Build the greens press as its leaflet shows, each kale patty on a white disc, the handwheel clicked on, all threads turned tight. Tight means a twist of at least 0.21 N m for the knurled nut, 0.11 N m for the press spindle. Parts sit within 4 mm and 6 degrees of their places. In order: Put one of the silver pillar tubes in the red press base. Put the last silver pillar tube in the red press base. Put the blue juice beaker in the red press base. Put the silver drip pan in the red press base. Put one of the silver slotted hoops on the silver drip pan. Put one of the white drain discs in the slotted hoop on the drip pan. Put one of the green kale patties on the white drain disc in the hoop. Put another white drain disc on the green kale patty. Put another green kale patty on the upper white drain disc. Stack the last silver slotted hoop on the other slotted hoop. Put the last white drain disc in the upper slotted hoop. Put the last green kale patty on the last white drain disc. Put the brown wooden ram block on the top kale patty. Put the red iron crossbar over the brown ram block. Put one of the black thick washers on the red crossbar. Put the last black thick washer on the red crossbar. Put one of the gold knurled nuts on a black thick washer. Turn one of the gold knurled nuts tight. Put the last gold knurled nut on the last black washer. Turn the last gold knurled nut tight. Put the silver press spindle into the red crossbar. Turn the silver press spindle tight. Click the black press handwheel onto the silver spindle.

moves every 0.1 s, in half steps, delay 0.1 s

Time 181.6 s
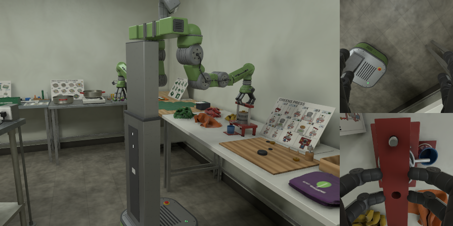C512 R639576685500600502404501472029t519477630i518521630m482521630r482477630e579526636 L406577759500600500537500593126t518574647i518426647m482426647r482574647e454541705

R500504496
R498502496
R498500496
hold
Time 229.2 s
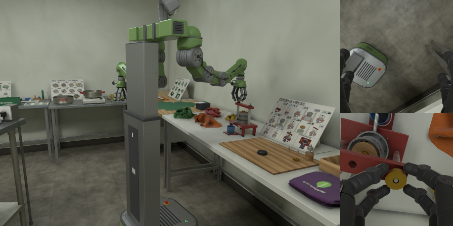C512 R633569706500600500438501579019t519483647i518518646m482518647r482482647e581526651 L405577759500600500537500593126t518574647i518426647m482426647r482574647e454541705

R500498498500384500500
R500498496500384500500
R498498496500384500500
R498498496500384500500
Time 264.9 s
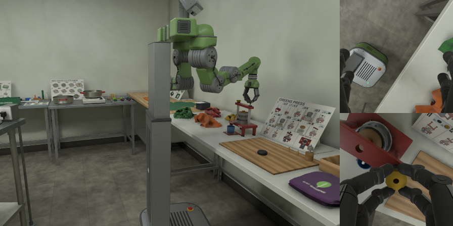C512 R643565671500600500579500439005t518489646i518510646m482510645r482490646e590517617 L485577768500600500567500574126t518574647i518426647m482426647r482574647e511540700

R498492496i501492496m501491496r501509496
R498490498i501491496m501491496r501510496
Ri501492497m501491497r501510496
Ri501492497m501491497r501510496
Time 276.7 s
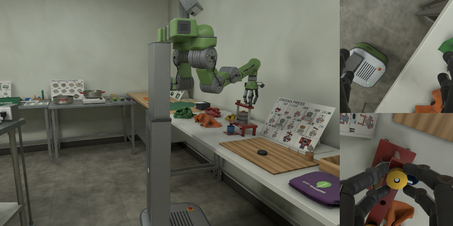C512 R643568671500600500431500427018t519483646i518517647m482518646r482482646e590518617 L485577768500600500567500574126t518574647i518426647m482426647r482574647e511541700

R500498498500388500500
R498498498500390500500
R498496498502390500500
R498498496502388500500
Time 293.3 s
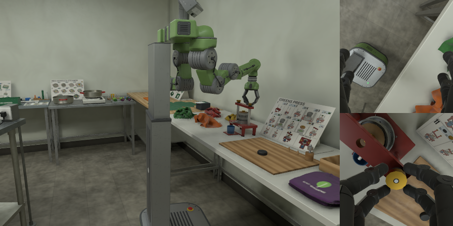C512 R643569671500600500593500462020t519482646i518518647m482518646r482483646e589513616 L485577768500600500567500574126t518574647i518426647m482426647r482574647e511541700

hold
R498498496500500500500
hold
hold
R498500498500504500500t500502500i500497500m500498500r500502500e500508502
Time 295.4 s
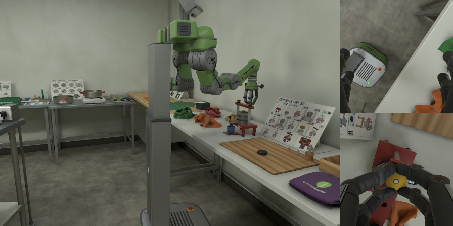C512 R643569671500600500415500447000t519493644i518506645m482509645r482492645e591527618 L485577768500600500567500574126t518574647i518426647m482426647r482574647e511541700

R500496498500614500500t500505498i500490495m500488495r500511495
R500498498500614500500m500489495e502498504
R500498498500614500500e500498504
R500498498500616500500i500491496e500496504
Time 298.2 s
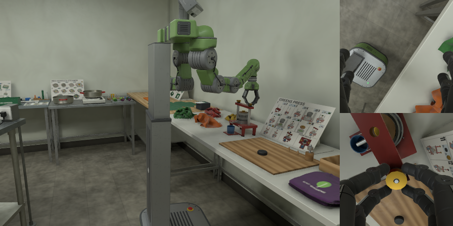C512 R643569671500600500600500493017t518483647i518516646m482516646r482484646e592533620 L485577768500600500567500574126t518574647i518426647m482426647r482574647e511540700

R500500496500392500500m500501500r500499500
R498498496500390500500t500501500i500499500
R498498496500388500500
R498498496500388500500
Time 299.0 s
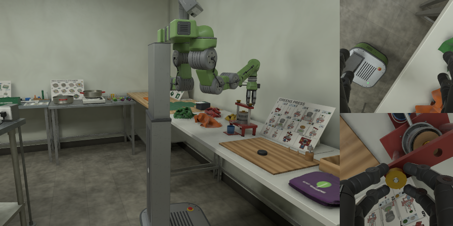C512 R643569671500600500510500600019t518482647i518518647m482518647r482482646e591527618 L485577768500600500567500574126t518574647i518426647m482426647r482574647e511540700

R498498496500388500500
R498498496500390500500
R498500496500390500500
R498498498500388500500
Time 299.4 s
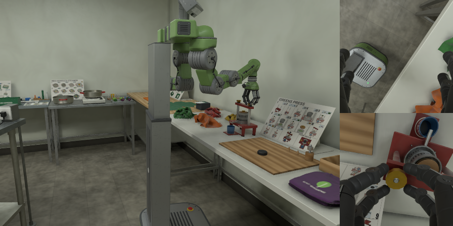C512 R643569671500600500436500577019t518482647i518518647m482518647r482482646e590523617 L485577768500600500567500574126t518574647i518426647m482426647r482574647e511540700

R498498498500388500500
R498498498500388500500e500488502
R498500496500388500500e500498502
R500498498500390500500e500502502
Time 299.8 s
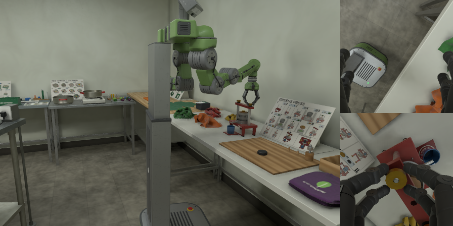C512 R643569671500600500400500508019t518482647i518518647m482518647r482482646e589520617 L485577768500600500567500574126t518574647i518426647m482426647r482574647e511540700

R500498498500390500500e500500502
R498498496500388500500e500500502
R498498496500388500500e498500500
R498498496500388500500
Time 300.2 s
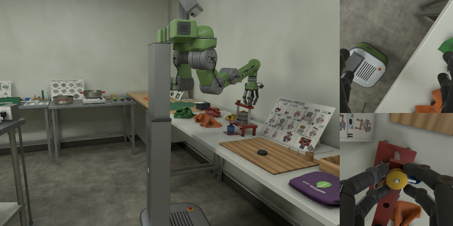C512 R643569671500600500424500435019t518482647i518518647m482518647r482482646e590520617 L485577768500600500567500574126t518574647i518426647m482426647r482574647e511540700

R498498498502390500500e500502500 Le500498502
R498498498502388500500
R498500496500388500500e500504502 Le500498502
R500496496500388498500e500506502 Le500496502
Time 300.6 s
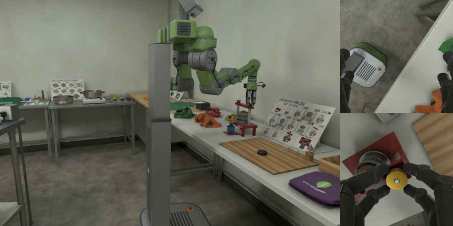C512 R643569671500600500493500400019t518482647i518518647m482518647r482482646e589520617 L485577768500600500567500574126t518574647i518426647m482426647r482574647e511540700

R498498498500388500500
R498498498500396500500
R498498498500434500500
R498498496500472500500
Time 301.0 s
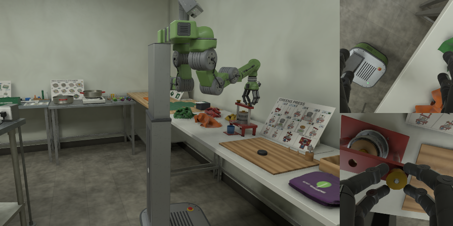C512 R643569671500600500563500422019t518482647i518518647m482518647r482482646e589518617 L485577768500600500567500574126t518574647i518426647m482426647r482574647e512540700

hold
hold
R500500498502506500500t500503500i500497500m500497500r500502500
R500500498502510500500t500505500i500495500m500495500r500505500
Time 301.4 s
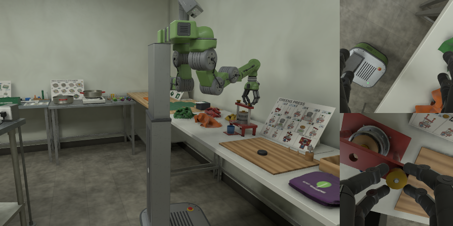C512 R643569671500600500567500426019t518483647i518518647m482518647r482482646e589518617 L485577768500600500567500574126t518574647i518426647m482426647r482574647e512540700

R498498496500510500500t500505500i500495500m500495500
R498498496500516500500t500505500i500495500m500495500r500505500
R498498498500552500500t500506500i500495500m500494500r500505500
R498500498500592500500t500506500i500495500m500499500r500505500
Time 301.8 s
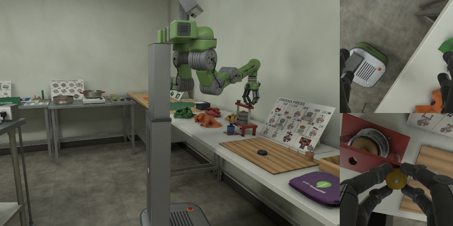C512 R643569671500600500558500419008t518488647i518512647m482514647r482487647e589518617 L485577768500600500567500574126t518574647i518426647m482426647r482574647e512540700

R498498498500612500500t500506500i500494500r500505500
R500500496500616500500t500506499i500493499m500501499r500505500
R500500496500618500500r500506500
R498500496500618498500t500503498i500496498m500497499r500503499
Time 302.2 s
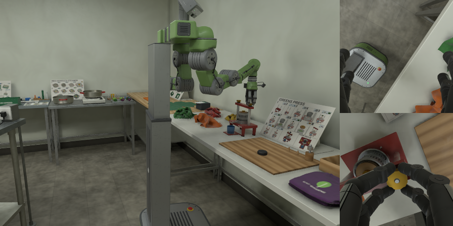C512 R643569671500600500484500401002t519492648i518510648m482514647r482490647e590522617 L485577768500600500567500574126t518574647i518426647m482426647r482574647e512540700

R498500496500618498500t500509496i500487494m500488496r500511495
R498500496500616500500t500515493i500479490m500480492r500519490
R498500498500616500500t499518491i500474486m500476489r500524487
R498498498500618500500m500478489e504508503
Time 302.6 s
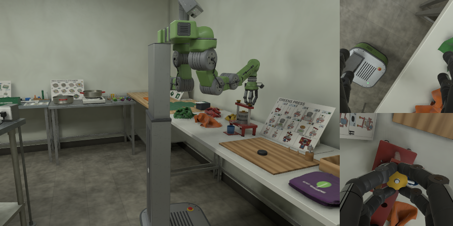C512 R643569671500600500416500446000t520495646i518508647m482509646r482492646e590527618 L485577768500600500567500574126t518574647i518426647m482426647r482574647e512540700

R498498498500618500500
R498498498502612500500e500498502
R498498498502588500500e500494500 Le498508504
R498498498500562500500
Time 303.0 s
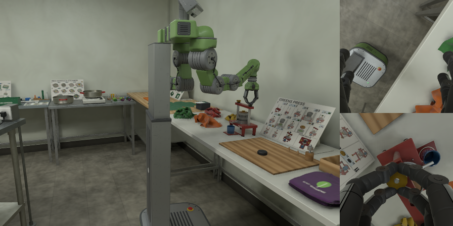C512 R643569671500600500403500523000t520496646i518508647m482508645r482494646e591529619 L485577768500600500567500574126t518574647i518426647m482426647r482574647e512540700

R498498498500548500500
R498498498500546500500
R498500498502544500500e500500500
R498500498500544498500
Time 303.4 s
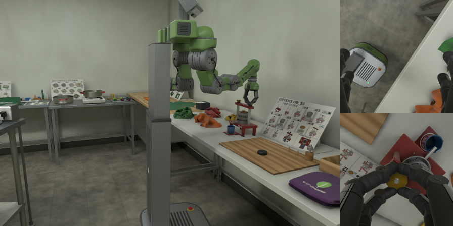C512 R643569671500600499417500556000t520496646i518508647m482508645r482494646e591529619 L485577768500600500567500574126t518574647i518426647m482426647r482574647e511541700

R498500498500544498500
R498500498500544500500e500502502
R498500498502544500500
R498500498502544500500
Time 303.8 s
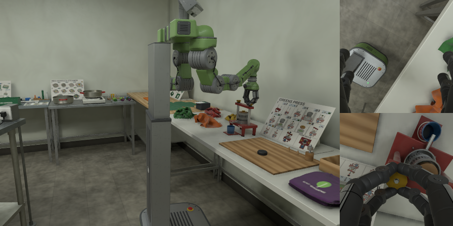C512 R643569671500600499438501578000t520495646i518507647m482508645r482494645e591529619 L485577768500600500567500574126t518574647i518426647m482426647r482574647e511540700

R498500498500546500500
R498502498500544500500
R498502498500534500500
R498502498500522500500
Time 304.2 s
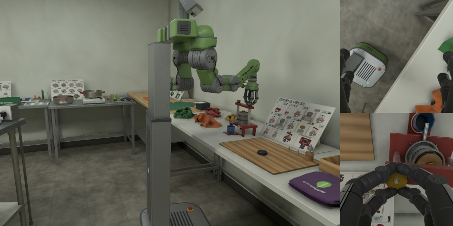C512 R643569671500600499464501593000t520495647i518506646m482508645r482495645e592530619 L485577768500600500567500574126t518574647i518426647m482426647r482574647e511540700

R498502498500518500500
R498502498502516498500
R498502498502516498500
R498502498500516500500
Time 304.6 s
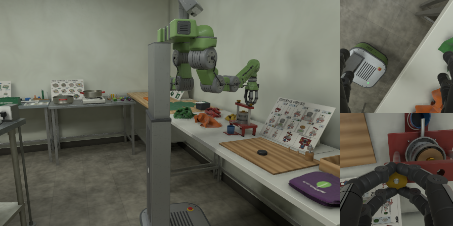C512 R643569671500600500475500597000t520494647i518506646m482508645r482495645e592531619 L485577768500600500567500574126t518574647i518426647m482426647r482574647e511540700

R500502498500516500500
R498502498500518500500
R498502498500518500500t498518491i500479489r500518490
R498502498500518500500
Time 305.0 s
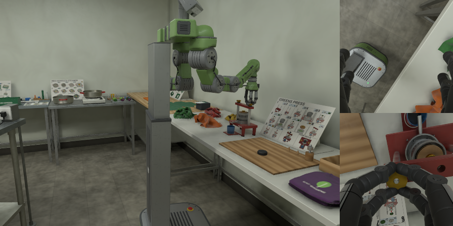C512 R643569671500600499485501599000t520494647i518506646m482508645r482496645e592532619 L484577768500600500567500574126t518574647i518426647m482426647r482574647e511540700

R498502498500516498500
R498502498500516498500
R498502498500518500500
R498498498500496500500i500478488r500519490
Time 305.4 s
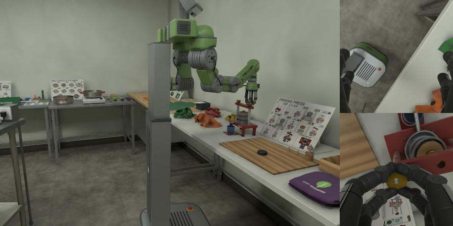C512 R643569671500600499495501600000t520494647i518505646m482508645r482496645e592532620 L484577768500600500567500574126t518574647i518426647m482426647r482574647e511540700

hold
hold
hold
hold
R498500498500516500500
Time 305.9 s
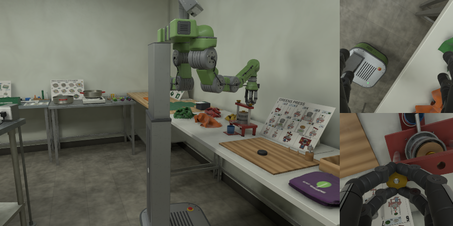C512 R643569671500600499491501600000t520494647i518506646m482508645r482495646e592532620 L485577768500600500567500574126t518574647i518426647m482426647r482574647e511540700

R498500500500530500500e500498502
R498498500500538498500
R498498500502538498500
R498498500502532500500
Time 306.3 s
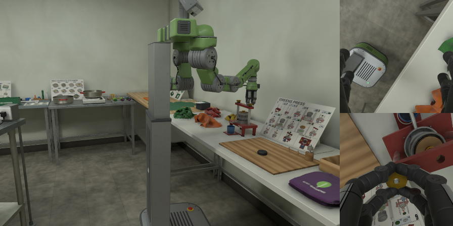C512 R643569671500600499510501600000t520494647i518505646m482509645r482496645e592531620 L485577767500600500567500574126t518574647i518426647m482426647r482574647e511540700

R498498500500524500500
R498498500500518500500
R498498498500498500500
hold
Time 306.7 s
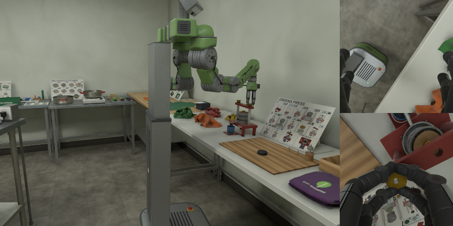C512 R643569671500600499522501598000t520494647i518504646m482509645r482496645e592532620 L485577768500600500567500574126t518574647i518426647m482426647r482574647e511540700

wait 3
Rt498518491
Rt498511494i500486492m500486493r500512493
R498498500t498498497i500502497m500500498r500497498
Rt498487499i500514500m500511501r500485501
Rt498486500i500517501m500513501r500483501
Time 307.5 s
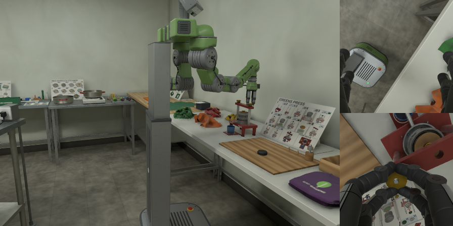C512 R643569671500600499517501598000t520492647i518505646m482509645r482495645e592532620 L485577768500600500567500574126t518574647i518426647m482426647r482574647e511540700

Rt499486501i500520503m500514502r500481503
Rt500494501i500522504m500507501r500479504
Rt500499500i500511501m500502500r500483502
Ri500501500m500499500r500497500
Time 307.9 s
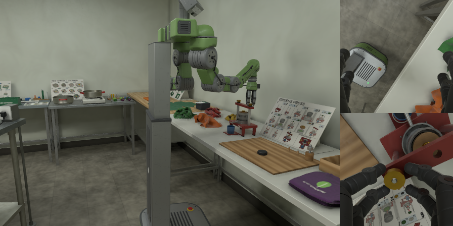C512 R643569672500600499518501598029t518477647i518522647m482522646r482479646e592532620 L485577768500600500567500574126t518574647i518426647m482426647r482574647e511540700

Ri500496500r500504500
R500496496t500501500e500490498 Le500502502
R500492498i500497500r500505500e500486498 Le500504502
R500488498
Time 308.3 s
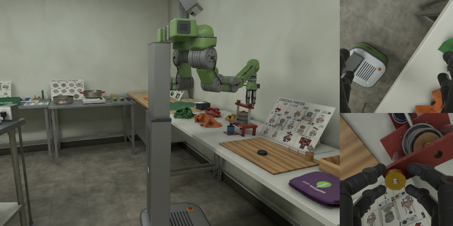C512 R643569671500600499519501598028t518478647i518523647m482521646r482477647e592531620 L485577768500600500567500574126t518574647i518426647m482426647r482574647e511540700

R498478496
R499462494
R504458481500496500500
R510464465500490500500
